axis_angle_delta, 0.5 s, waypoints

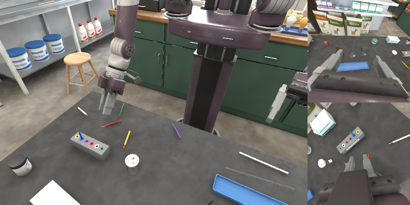R 593 -238 102, 53 -7 -84, -45 -86 -21, 27. L 560 294 249, 85 -17 -49, -22 -98 -4, 94. Camera 941 133 542, -68 -34 -65, -46 89 1

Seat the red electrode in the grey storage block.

right position: -1.4 -0.4 -3.4; rotation: 0.16 0.96 -0.22 15.7; gripper: 2.7
left position: 0.0 0.0 0.0; rotation: -0.12 0.92 -0.36 0.5
